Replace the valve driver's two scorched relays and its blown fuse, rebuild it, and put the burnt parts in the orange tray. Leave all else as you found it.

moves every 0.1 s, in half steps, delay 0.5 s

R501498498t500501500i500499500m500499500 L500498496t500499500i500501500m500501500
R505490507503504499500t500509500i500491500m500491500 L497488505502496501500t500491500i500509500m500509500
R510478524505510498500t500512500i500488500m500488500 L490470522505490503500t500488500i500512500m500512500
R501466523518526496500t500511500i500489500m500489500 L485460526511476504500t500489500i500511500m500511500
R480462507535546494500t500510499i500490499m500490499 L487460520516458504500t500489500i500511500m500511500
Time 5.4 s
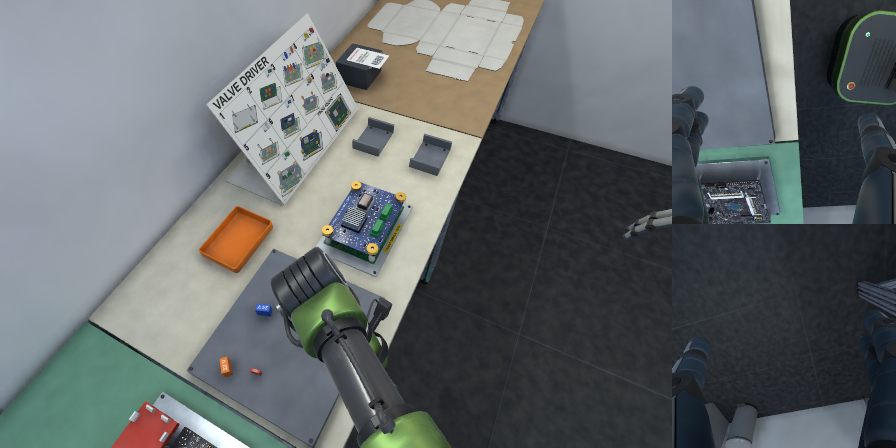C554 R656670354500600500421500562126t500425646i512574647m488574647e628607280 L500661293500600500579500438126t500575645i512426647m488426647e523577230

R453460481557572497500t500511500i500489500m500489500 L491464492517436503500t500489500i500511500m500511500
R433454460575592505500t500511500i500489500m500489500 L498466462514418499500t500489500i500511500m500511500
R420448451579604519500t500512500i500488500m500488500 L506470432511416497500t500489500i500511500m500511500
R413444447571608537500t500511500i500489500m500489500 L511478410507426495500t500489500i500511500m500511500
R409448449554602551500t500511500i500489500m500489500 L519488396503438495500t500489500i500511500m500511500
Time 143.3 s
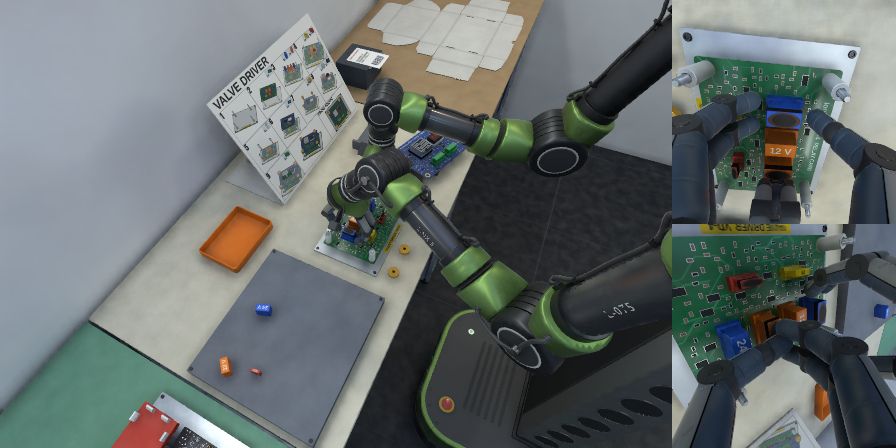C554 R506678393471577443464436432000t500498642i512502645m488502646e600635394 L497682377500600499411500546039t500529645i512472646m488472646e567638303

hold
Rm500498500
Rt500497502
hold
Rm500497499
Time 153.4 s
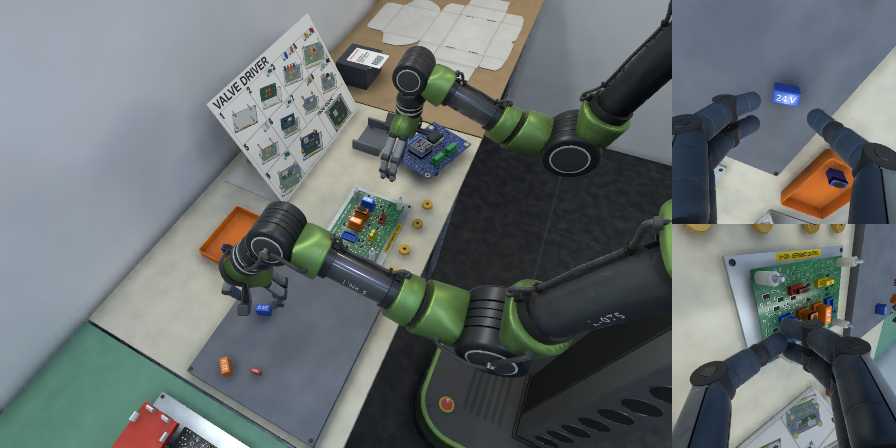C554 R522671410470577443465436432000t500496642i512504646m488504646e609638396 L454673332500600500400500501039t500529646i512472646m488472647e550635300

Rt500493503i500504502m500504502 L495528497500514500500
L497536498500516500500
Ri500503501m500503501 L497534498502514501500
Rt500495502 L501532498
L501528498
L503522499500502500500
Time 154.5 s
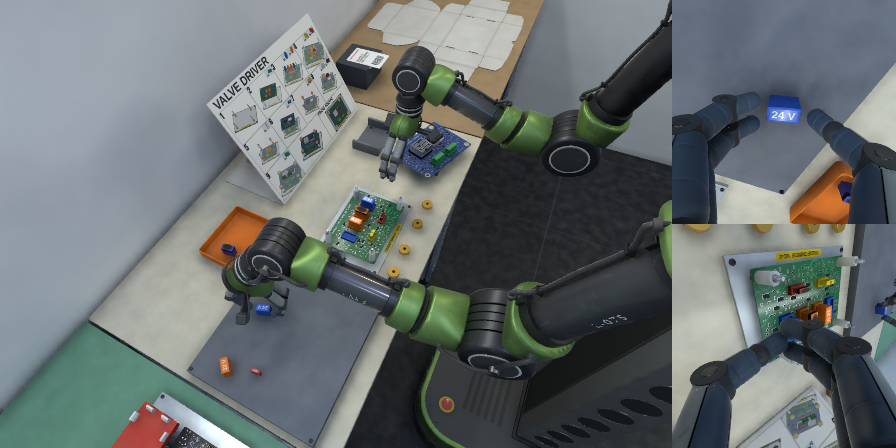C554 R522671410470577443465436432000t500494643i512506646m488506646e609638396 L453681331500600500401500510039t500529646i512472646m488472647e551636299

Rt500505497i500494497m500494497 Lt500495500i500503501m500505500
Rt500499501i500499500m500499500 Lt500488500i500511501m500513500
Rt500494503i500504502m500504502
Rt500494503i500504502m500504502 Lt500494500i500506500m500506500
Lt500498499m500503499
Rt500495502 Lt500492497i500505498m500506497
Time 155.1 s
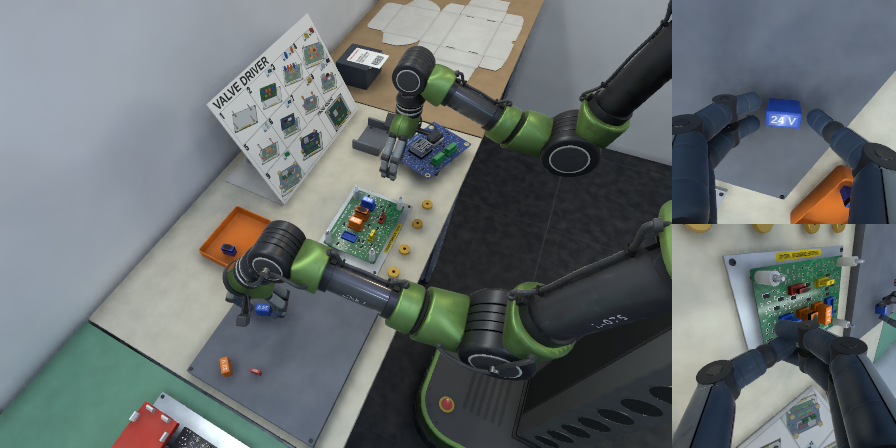C554 R522671410470577443465436432000t500501639i512501644m488501644e609638396 L453682331500600500401500510039t500529646i512472646m488472647e551636299

Lt500487495i500509497m500511496
Lt500484494i500512496m500513496
L503496499m500513496
Rt500510495i500492496m500492496 L503486499
Rt500521488i500483490m500483490 L503476499500498500500
Rt500525483i500479487m500479487 L502468501
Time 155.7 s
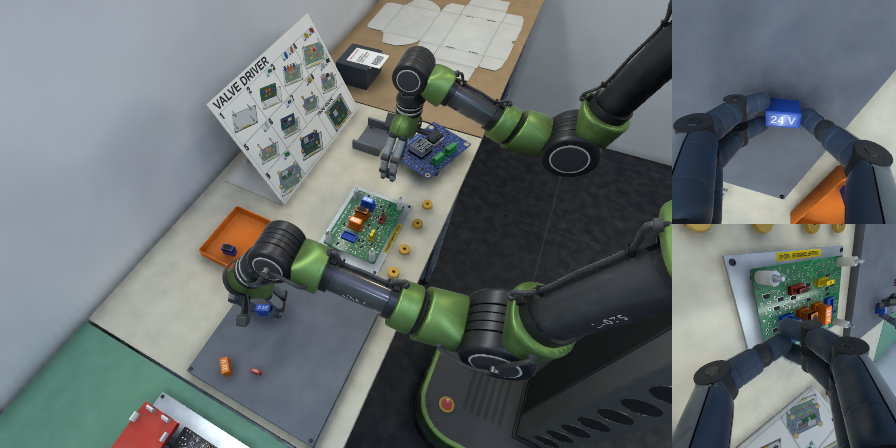C554 R522671410470577443465436432000t500497641i512504646m488504646e609638396 L453682331500600500401500510024t500521646i512480647m488480647e551636299

Rt500517490i500485492m500485492 L502466501
Rt500508496i500491496m500491496 L502474501500498500500
Rt500502499i500497499m500497499
Rt500496502i500501501m500501501
Rt500493503i500504502m500504502
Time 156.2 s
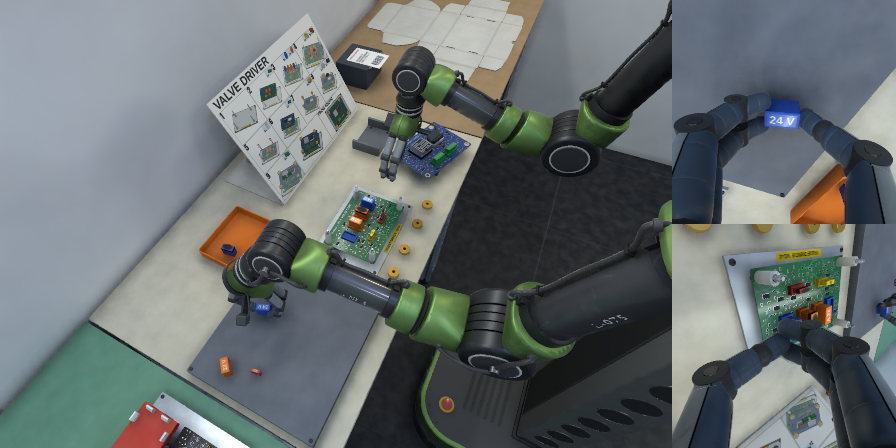C554 R522671410470577443465436432000t500498641i512503645m488503645e609638396 L453681331500600500401500510022t500519645i512480647m488480647e551636299

Ri500504502m500504502
hold
Rt500495502 L501496498500502500500
L501484498500510500500
Rt500503499i500496498m500496498 L505472503502518501500
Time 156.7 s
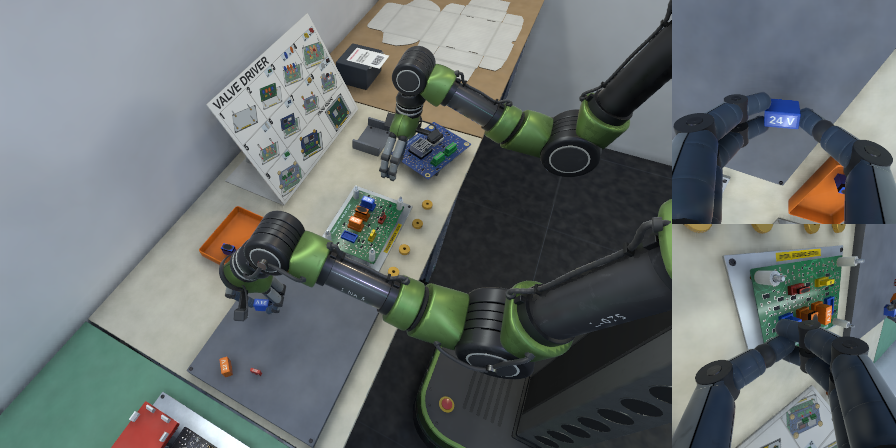C554 R522671410470577443465436432000t500500640i512502645m488502645e609638396 L453676331500600500400500509022t500519645i512480647m488480647e550635300

Rt500516492i500487493m500487493 L526464524502522501500
Rt500525485i500479488m500479488 L551464549500522500500
Rt500522487i500482490m500482490 L576474577498526499500
Rt500513493i500488494m500488494 L593484596498530499500
Rt500505497i500494497m500494497 L604494604499534497500
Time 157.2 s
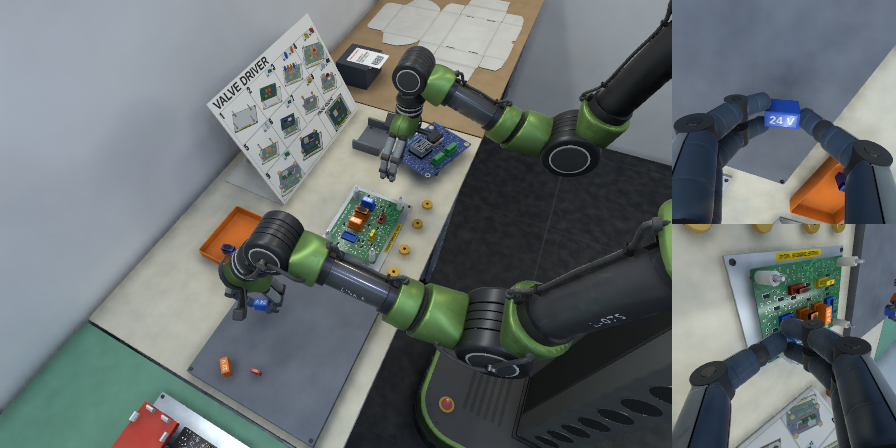C554 R522671410470577443465436432000t500494642i512506647m488506647e609638396 L453675331500600500401500511022t500519645i512480647m488480647e550635300

Rt500499501i500499500m500499500 L607496608499536497500
Rt500494503i500504502m500503502 L608498606499530497500
Rt500494503m500504502 L607498608499524497500
Rt500494502i500503501 L607500608
L604500604499508497500
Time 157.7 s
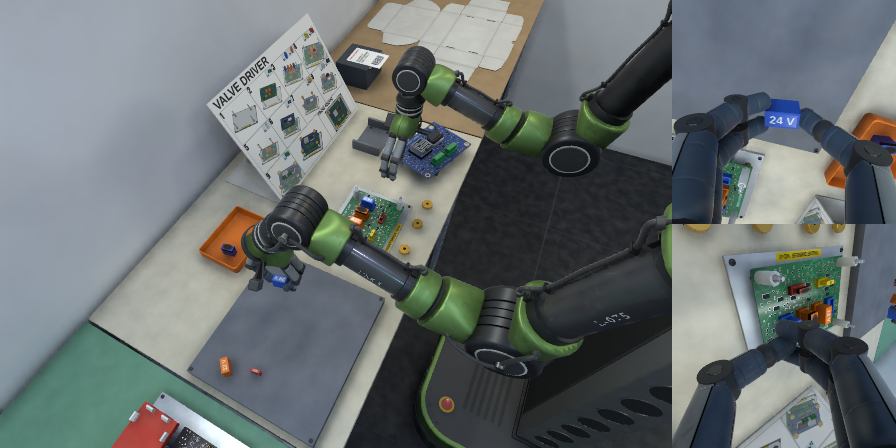C554 R522671410470577443465436432000t500501640i512501644m488501644e609638396 L464670343500600499404500529022t500519645i512480647m488480647e555637300

L592506593
L575516574499504497500
Rt500510495i500491496m500491496 L551532549
Rt500521488i500482490m500482490 L529546526
Rt500525484i500479488m500478487 L513548510
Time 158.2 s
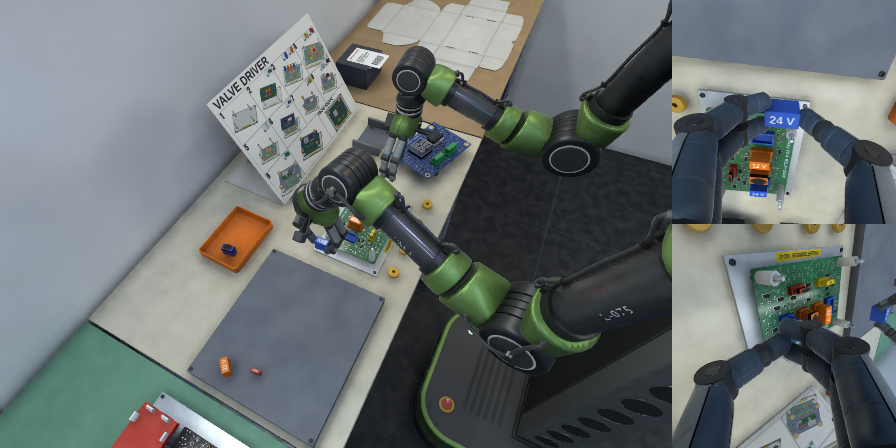C554 R522671410470577443465436432000t500496642i512505646m488505646e609638396 L485670365501600498411502545022t500519645i512480647m488480647e562638303

Rt500517490i500485492m500485492 L504542500
Rt500509496i500491496m500491496 L501526498
Rt500502499i500497499m500497499
Rt500496502i500502501m500501501
Rt500493503i500504502m500504502
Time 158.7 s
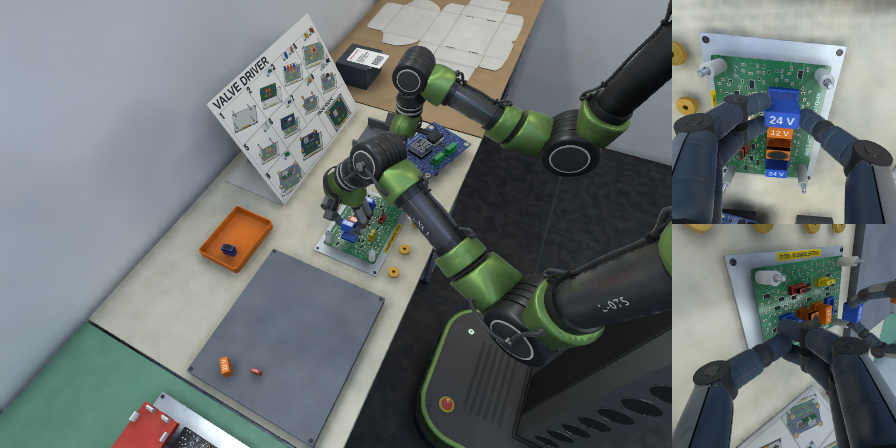C554 R522671410470577443465436432000t500500640i512502644m488502645e609638396 L497675377502600497412503546022t500519645i512480647m488480647e564638305

Ri500504502
Rm500503501
hold
hold
Rt500503498i500496498m500497498
Rt500515492i500487493m500487494 L502500501
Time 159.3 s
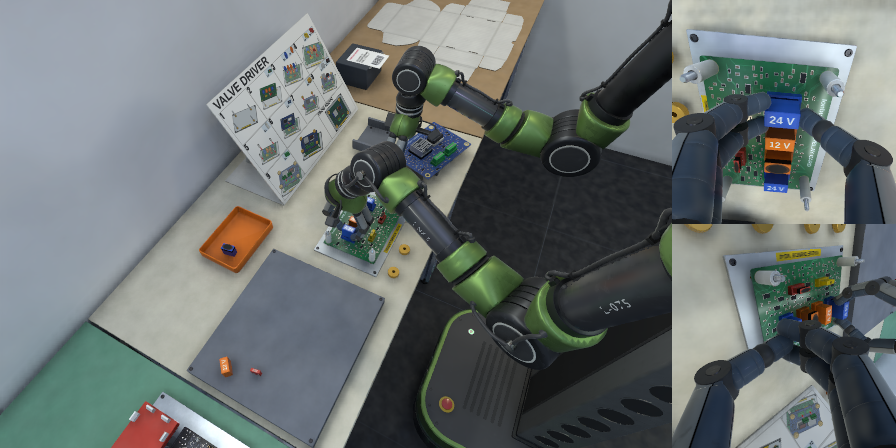C554 R522671410470577443465436432000t500498641i512503646m488503646e609638396 L497680377503600498412503547022t500519645i512480647m488480647e565638304

Rt500525484i500478487m500479488
Rt500521487i500481490m500482490 L502502501
Rt500512493i500488494m500489494 L501502498
Rt500505497i500494497m500494497 L501504498
Rt500499501i500499500m500499500 L501504498
Rt500493503i500504502m500504502 L501506498
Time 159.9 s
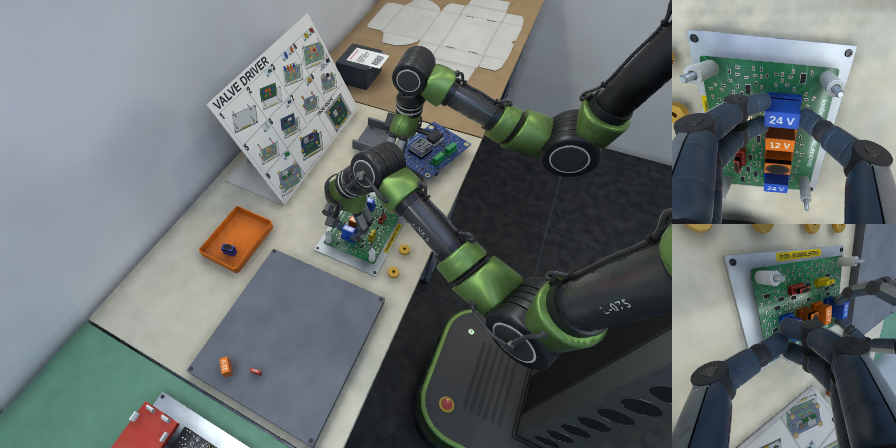C554 R522671410470577443465436432000t500496641i512504646m488504646e609638396 L497680377503600498412503547022t500519645i512480647m488480647e565638304

Ri500504502m500504502 L501506498
Rt500494502 L501506498
Rm500503501
hold
Rt500504499i500497498m500497498
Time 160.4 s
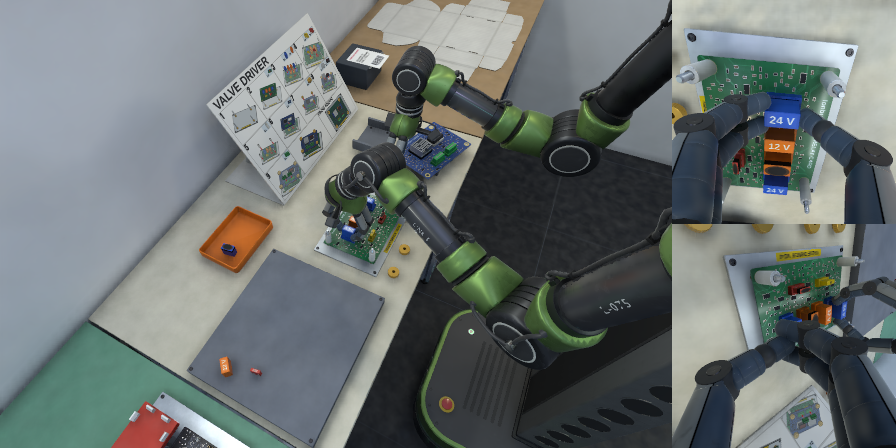C554 R522671410470577443465436432000t500500640i512502645m488502645e609638396 L497681377503600498412503547022t500519645i512480647m488480647e565638304

Rt500516492i500487493m500487493
Rt500525485i500479488m500479488
Rt500521487i500481490m500481490
Rt500512493i500488494m500488494 L503500499t500484494i500514494m500516494
Rt500505497i500494497m500494497 L503504499t500480492i500517493m500519493
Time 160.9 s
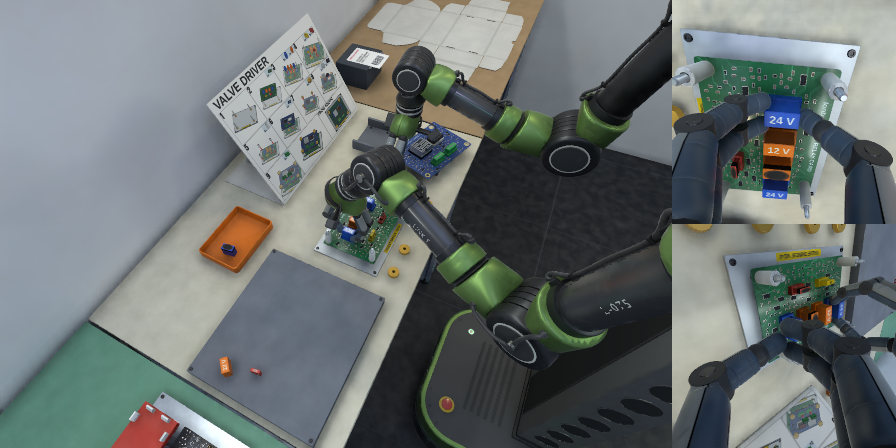C554 R522671410470577443465436432000t500493642i512505647m488506647e609638396 L497682377503600498412503547022t500519645i512480647m488480647e565638304

Rt500499501i500499500m500499500 L503508499i500517493
Rt500494503i500504502m500504502 L501512498
Rt500494503i500504502m500504502 L501516498
L501520498
L501522498
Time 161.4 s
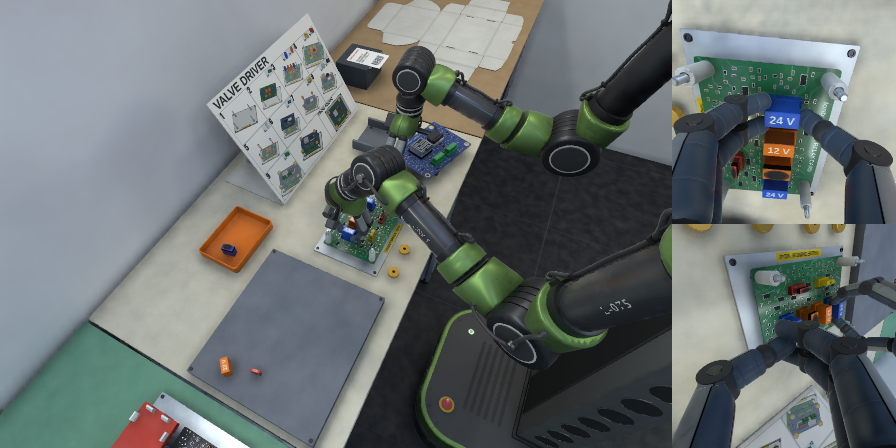C554 R522671410470577443465436432000t500501639i512501644m488501644e609638396 L497682377503600498412503547021t500519645i512481646m488480647e565638304

L502522497
L502520497498500499500t500480491
Rt500509496i500492496m500492496 L502514497
Rt500520488i500483490m500483490 L504510497
Rt500525483i500478487m500478487 L504502497
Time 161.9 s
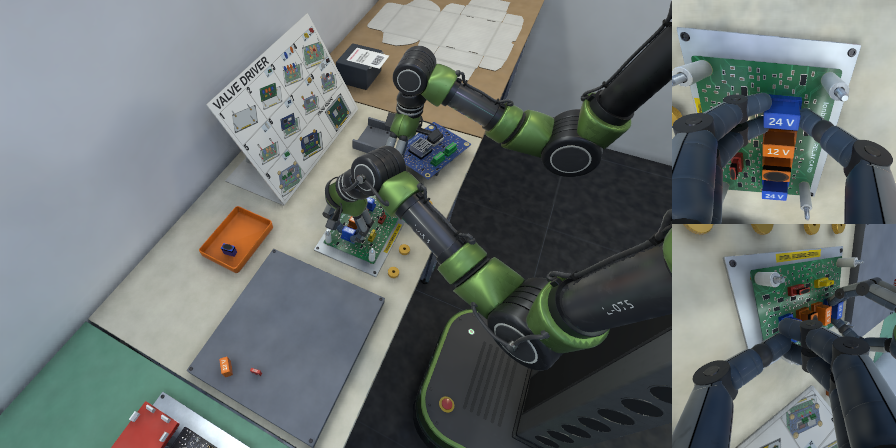C554 R522671410470577443465436432000t500496642i512505646m488505646e609638396 L497682378502600498412503547021t500519645i512481646m488480647e565638304

Rt500517490i500485492m500485492 L504498497
Rt500508495i500491496m500491496 L504494497
Rt500502499i500497499m500497499 L504492497
Rt500496502i500502501m500502501 L504490497
Rt500493503i500505502m500504502 L501488498
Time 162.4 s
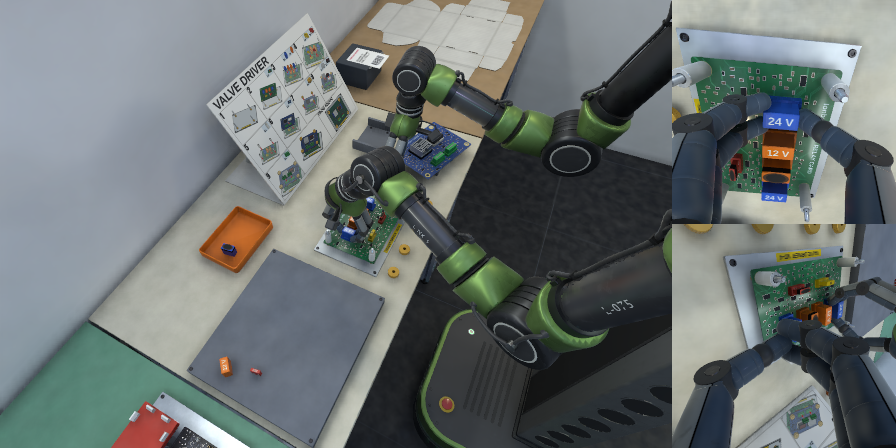C554 R522671410470577443465436432000t500500640i512502645m488502645e609638396 L497683378502600497412503547020t500518644i512481646m488480646e565638305

Ri500504502m500504502
hold
hold
hold
Rt500509496i500492496m500492496
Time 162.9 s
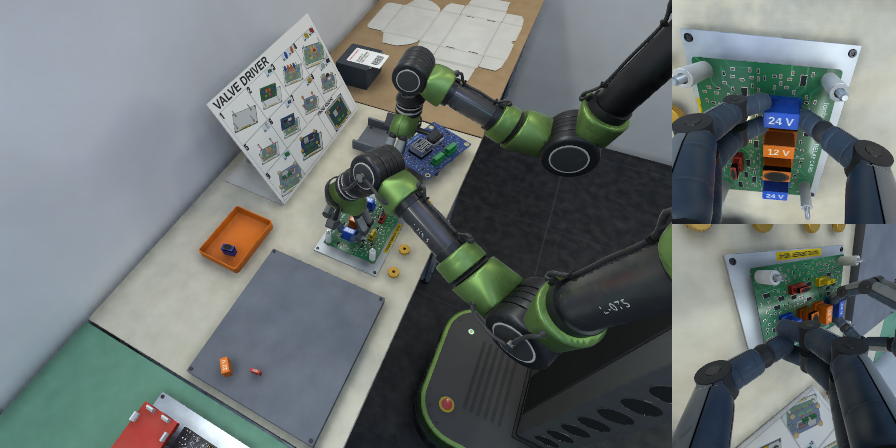C554 R522671410470577443465436432000t500499640i512503645m488503645e609638396 L497682377503600497412504547021t500518644i512481646m488480647e565638304

Rt500520489i500483491m500483491
Rt500525484i500479487m500479487
Rt500517490i500485492m500485492
Rt500508496i500491496m500491496
Rt500502499i500497499m500497499
Rt500496502i500502501m500502501
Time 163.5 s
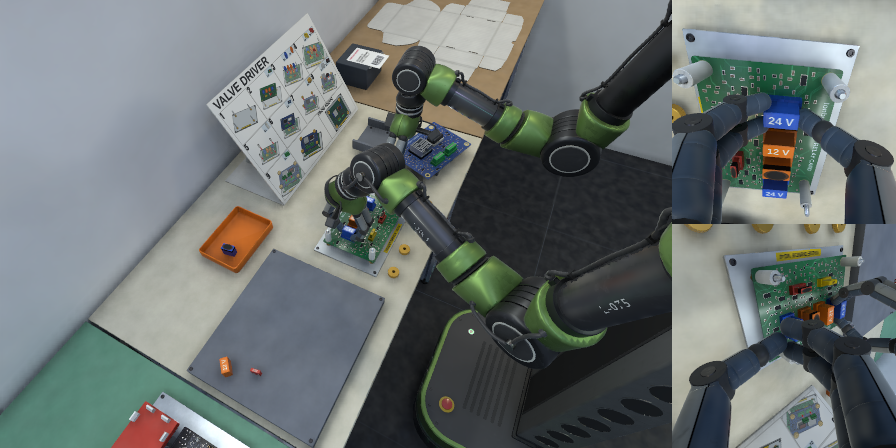C554 R522671410470577443465436432000t500495642i512505646m488505646e609638396 L497681377503600497412504547021t500518644i512481646m488480647e565638305

Rt500493503i500504502m500504502
Rt500493503i500504502m500504502
hold
L501500498
Rt500498501 L501502498
Rt500510495i500492496m500492496 L501506498
Rt500521488i500483490m500483490 L501506498
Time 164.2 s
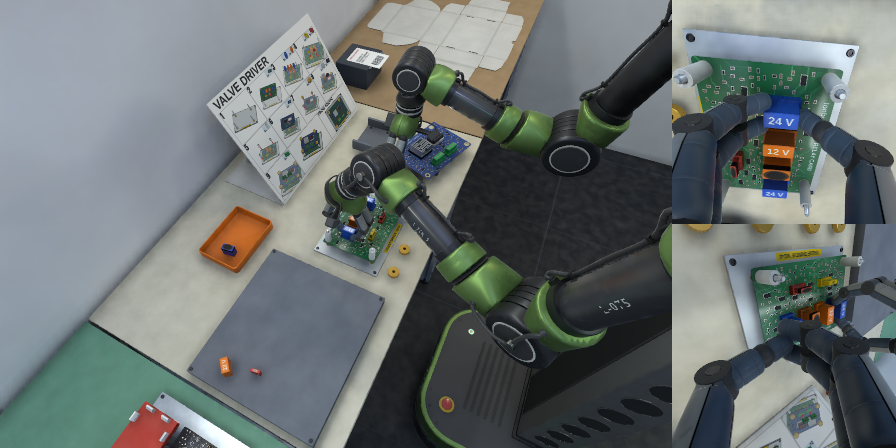C554 R522671410470577443465436432000t500498641i512504646m488504646e609638396 L497681377503600497412504547021t500518644i512481646m488480647e565638305

Rt500525484i500478487m500478487
Rt500517490i500485492m500485492 L501502498
Rt500508496i500491496m500491496
Rt500502499i500497499m500497499
Rt500496502i500501501m500501501
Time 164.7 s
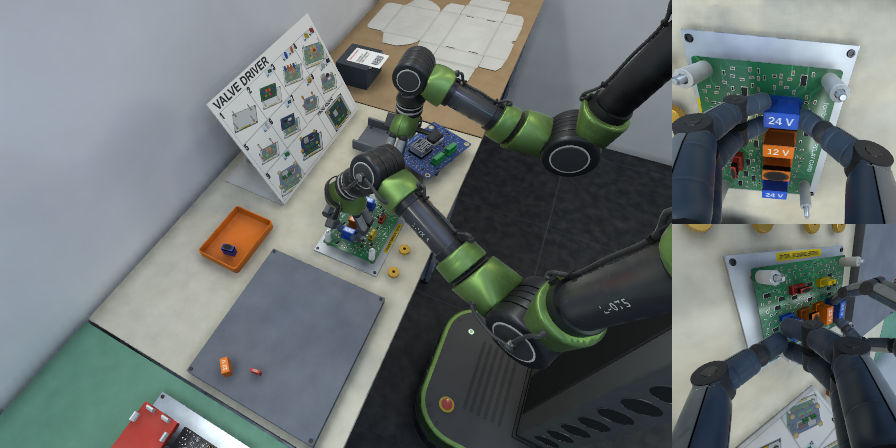C554 R522671410470577443465436432000t500496641i512504646m488504646e609638396 L497682377503600497412504547021t500518644i512481646m488480647e565638305

Rt500493503i500504502m500504502
hold
Ri500503501 Lt500490496i500509497m500510497
Rt500495502 Lt500499500i500501500m500501500
Lt500501500i500499500m500499500
Lt500502500i500497500m500497500
Rt500504499i500496499m500497499 Lt500503500i500496500m500496500
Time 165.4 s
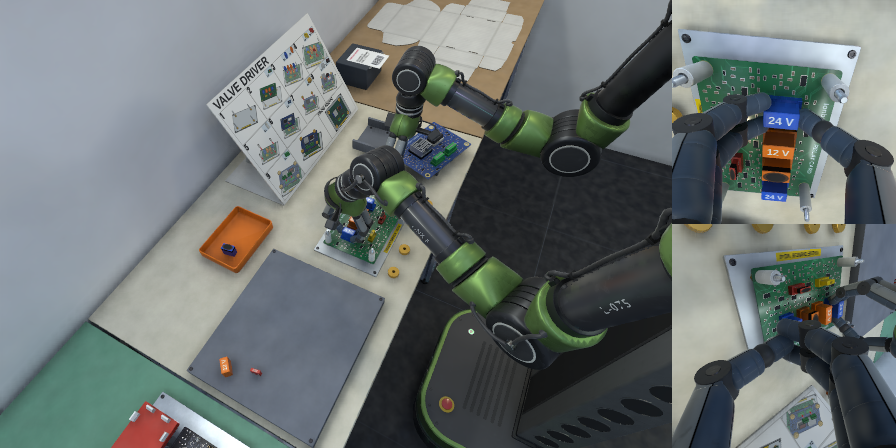C554 R522671410470577443465436432000t500498641i512503646m488503646e609638396 L497682377503600497412504547021t500518644i512481646m488480647e565638304

Rt500516492i500487493m500487493 Lt500507500i500493500m500493500
Rt500525485i500479488m500479488 Lt500508501i500493500
Rt500522486i500481489m500481489 Lt500506501i500496500m500496500
Rt500512493i500488494m500488494
Rt500505497i500494497m500494497 Lm500500499
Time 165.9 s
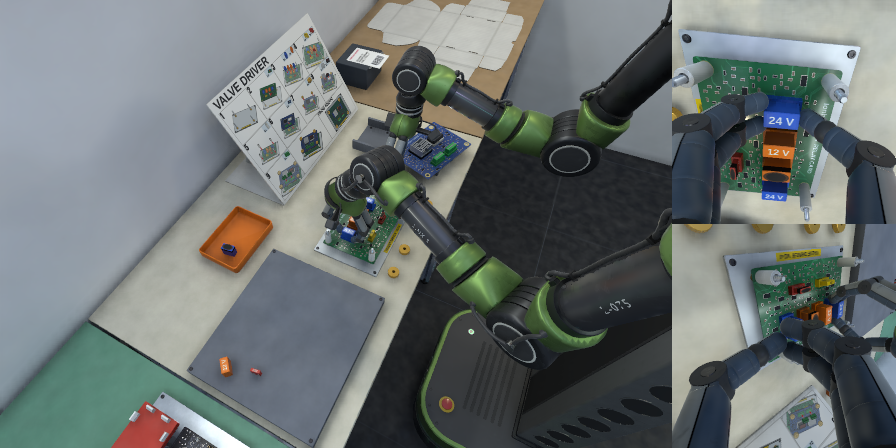C554 R522671410470577443465436432000t500494642i512506646m488505646e609638396 L497682377503600497412504547026t500521645i512478646m488477647e565638304

Rt500499501i500499500m500499500
Rt500494503i500504502m500504502
Rt500494503m500504502 L501486498
Ri500503501 L503466499
L507448508
L516440525501500503500
L526448544503500504500
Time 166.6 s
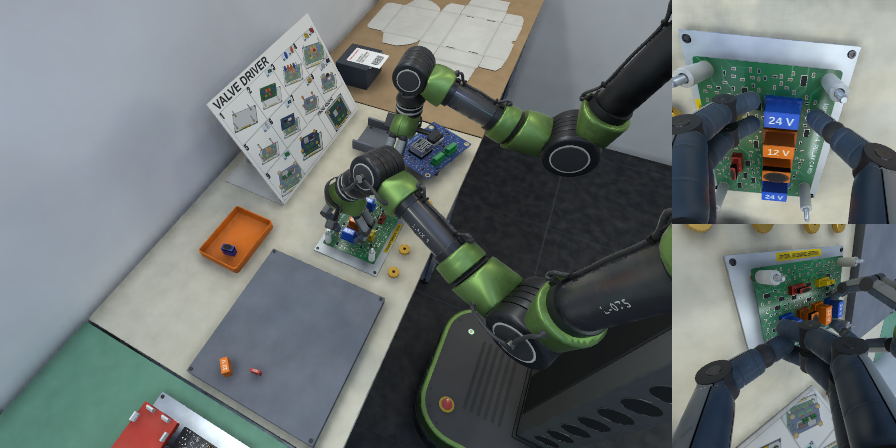C554 R522671410470577443465436432000t500499640i512502645m488502645e609638396 L497682377503600497412504547040t500529646i512472646m488472646e565638304

Rt500503498i500496498m500496498 L535466561504498505500
Rt500515492i500487494m500487493 L541484566
Rt500524484i500479488m500479487 L538494563503498502500
Rt500521487i500482490m500481490 L530498549503498502500
Rt500512493i500488494m500488494 L518498529
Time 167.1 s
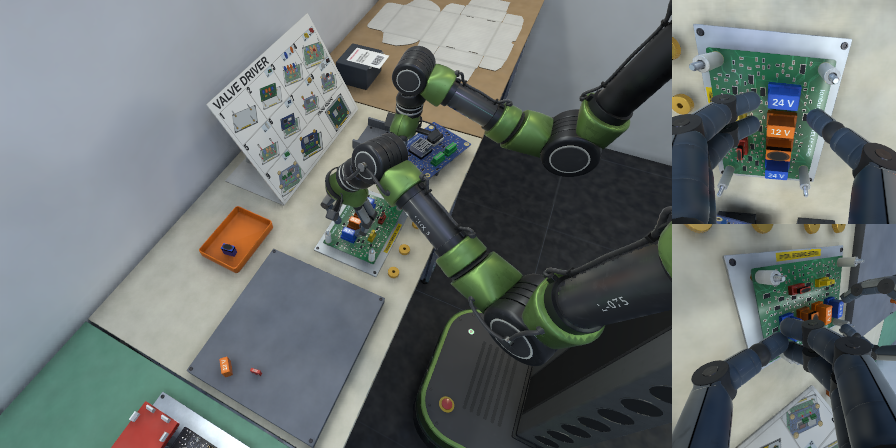C554 R522671410470577443465436432000t500495643i512506646m488506647e609638396 L498675379502600497412503547040t500529646i512472646m488472646e565638306

Rt500505498i500494498m500494498
Rt500499501i500499500m500499500 L504498505
Rt500494503i500504502m500504502
Rt500494503i500504502
Rt500494502m500503501
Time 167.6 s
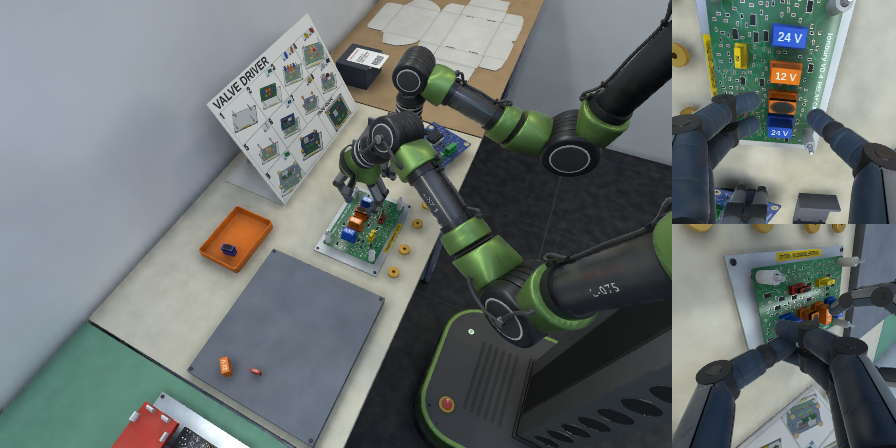C554 R522671410470577443465436432000t500501639i512501644m488501644e609638396 L504672391500600499411500546040t500529646i512472646m488472646e564636311

R493502492 L501508498
R475506479 L502524497500502500500
R456512464t500498501 L502536497
R436516450t500510495i500491495m500492496 L502540497
R437522449t500521488i500482490m500483491 L501538498500502500500
R451528461t500526484i500478487m500479488 L501534498
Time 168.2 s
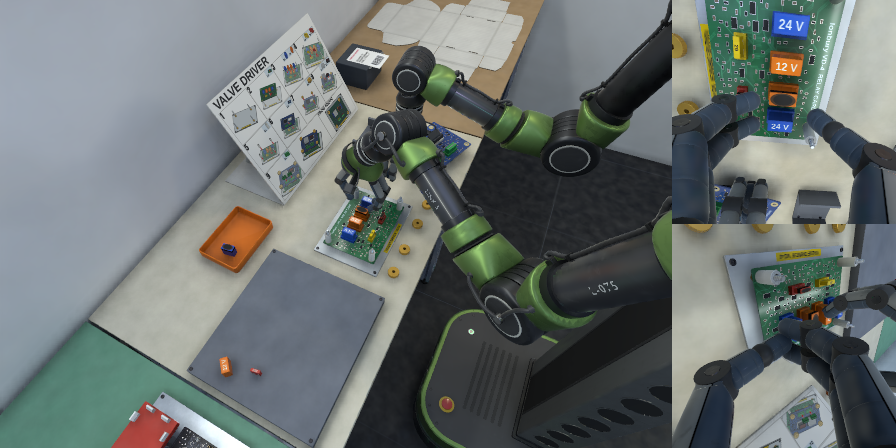C554 R522671410470577443465436432000t500497641i512504646m488504646e609638396 L505672392500600500411500545040t500529646i512472646m488472646e564636312

R472530475t500517490i500485492m500485492 L501526498
R488530489t500508496i500491496m500491496
R498528495t500502499i500497499m500497499
R501528498t500496502i500502501m500502501
R501522498t500493503i500504502m500504502
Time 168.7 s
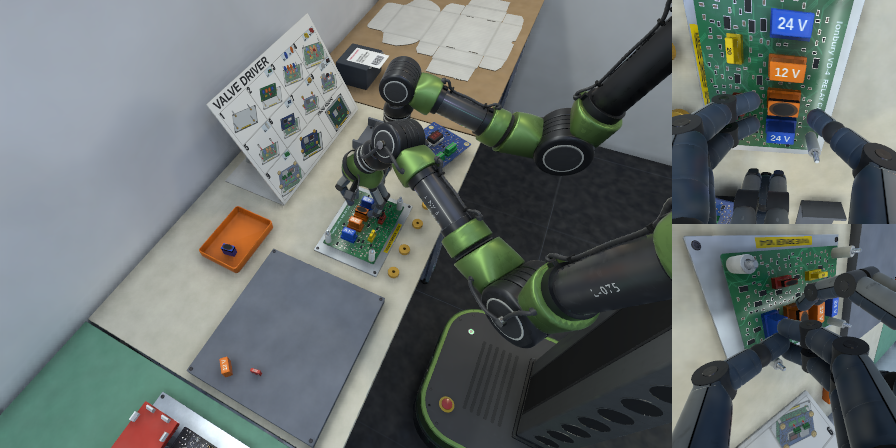C554 R513673404471577443465436432000t500498641i512502645m488503645e604636396 L505678392500600500411500546040t500529646i512472646m488472646e565637311

Ri500504502m500504502 L501500498
hold
R500514496t500497502i500500501m500500501
Ri500499500m500499500
Rt500498502
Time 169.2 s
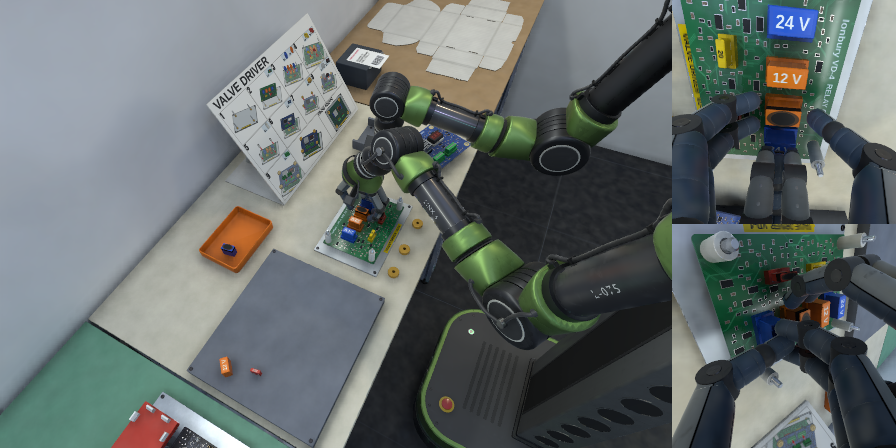C554 R510679401470576443465436432000t500500640i512502645m488502645e602636396 L505681392500600500412500547040t500529646i512472646m488472646e565637311

Ri500498500m500498500
hold
Rt500498502m500497499
L498500499
Ri500497499
Rt500498502
Rt500499502
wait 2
Rm500496499
Ri500496499 Lt500496500i500504500m500503500
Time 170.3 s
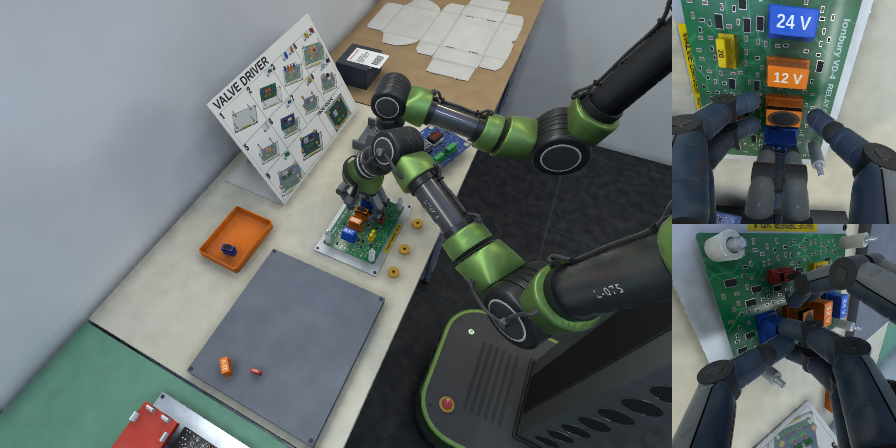C554 R510679401470576442465435432000t500500641i512504646m488504646e602636396 L505682392500600500412500547040t500529646i512472646m488472646e565637311

L499500497t500488500i500512500m500511500
hold
Lt500495500i500506500m500510500
Li500501499m500499500
Lt500493497i500505498m500503499
Lt500488495i500509497m500506497
Lt500488496
Lm500507498
L501494498
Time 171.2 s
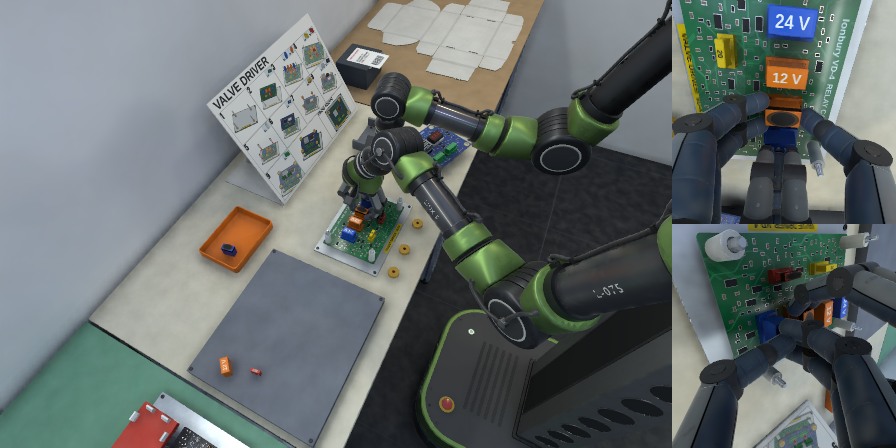C554 R510679401470576443465435432000t500501641i512505646m488505646e602636396 L505682392500600500412500547025t500522646i512479647m488480647e565637311

L501490498
L501484498t500489496
L499480497t500487495i500510497m500508497
L499476497
L498470499i500511497
L498460499m500509498
L498456499
L499466497i500512496m500510497
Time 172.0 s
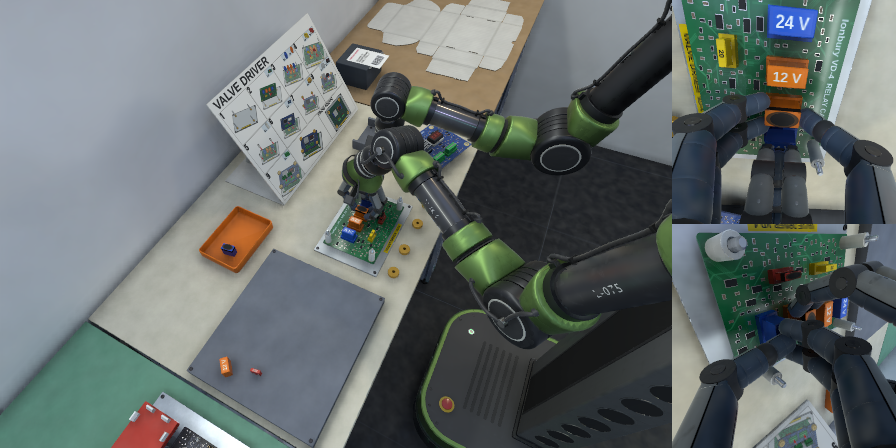C554 R510679401470576443465435432000t500501641i512505646m488505646e602636396 L505681392500600500412500547022t500520645i512480646m488480646e565637311

Lt500487496
hold
hold
hold
R501496498 L482490483
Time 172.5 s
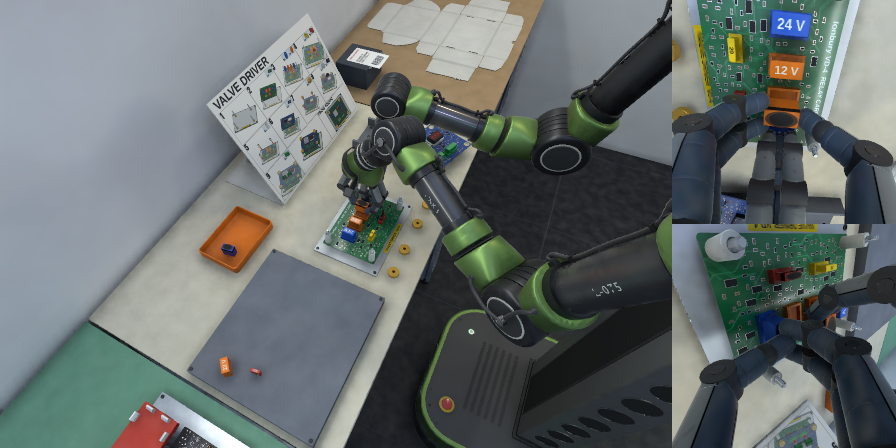C554 R510679401470576443465435432000t500501641i512505646m488505646e602636396 L505675392500600500412500547022t500519645i512479647m488480646e564636312

R505480503 L462482465501498498500
R518466512 L425482442501496498500
R531456522 L393488424
R549460532t500500501i500496498m500496498 L369494415500496500500
R556468536t500501500i500495498m500495498 L355498414499494502500
